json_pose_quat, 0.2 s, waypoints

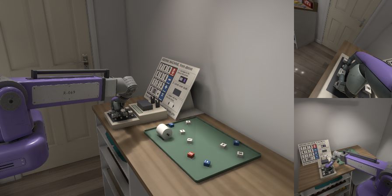R 490 295 46, -21 2 -98, 7 100 1, 0, tips 18 32 104, 18 62 104, 7 32 70, -8 29 64, -17 31 57. Base. Camera 163 -818 558, 40 85 -34, 90 -44 -4
{"arm": {"position": [0.490, 0.295, 0.046], "rotation": [0.105, -0.032, -0.994, -0.008], "gripper": 0.000, "thumb": [0.018, 0.032, 0.104], "index": [0.018, 0.062, 0.104], "middle": [0.007, 0.032, 0.070], "ring": [-0.008, 0.029, 0.064], "little": [-0.017, 0.031, 0.057]}, "base": [0.000, 0.000, 0.000]}

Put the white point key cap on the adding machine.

{"arm": {"position": [0.490, 0.295, 0.052], "rotation": [0.107, -0.033, -0.994, -0.005], "gripper": 0.005, "thumb": [0.018, 0.029, 0.104], "index": [0.019, 0.066, 0.105], "middle": [0.007, 0.033, 0.076], "ring": [-0.009, 0.029, 0.068], "little": [-0.017, 0.031, 0.059]}, "base": [0.000, -0.001, 0.000]}
